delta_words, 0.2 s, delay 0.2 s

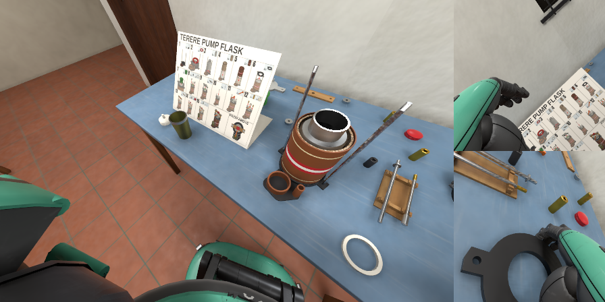R 631 446 101, 0 100 0, -45 -1 90, 96, tips 15 -25 115, 21 120 114, 4 122 115, -12 120 113, -28 117 93. L -246 -22 348, 29 93 22, -75 36 -55, 96, tips 15 12 123, 21 -106 124, 4 -106 125, -13 -107 122, -28 -104 102. Base. Head 19 41. Camera 449, -6 81 58, 100 8 0

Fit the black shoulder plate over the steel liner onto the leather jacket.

R up 3 tipaway 0t500510504i500492503m500494502r500495503l500495504 L right 0 B500500500
